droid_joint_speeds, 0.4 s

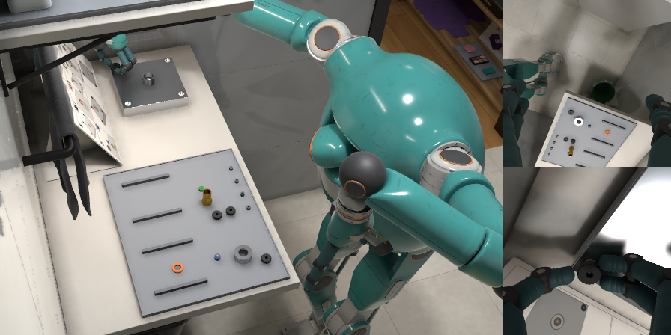R joints 67 80 -63 42 -81 82 34, 462 -665 38, 0 0 -100, -54 84 0, 24, tips 0 -21 130, 12 20 130, -12 20 130. L joints 112 96 -64 115 -58 109 66, 339 320 319, -1 0 -100, 96 26 -1, 126, tips 0 75 145, 12 -74 147, -12 -74 147. Torso joints 468. Base. Camera 849 885 1350, -33 -59 -74, -90 42 6

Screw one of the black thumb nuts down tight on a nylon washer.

[-0.02, -0.02, 0.06, -0.01, -0.04, 0.03, -2.21, 0.82, 0.000, 0.000, 0.000, 0.000, 0.000, 0.000, 0.000, 0.000, 0.000, 0.00, 0.00, 0.00, 0.00, 0.00, 0.00, 0.00, 0.00, 0.000, 0.000, 0.000, 0.000, 0.000, 0.000, 0.000, 0.000, 0.000, 0.000, 0.000, 0.000, 0.000]
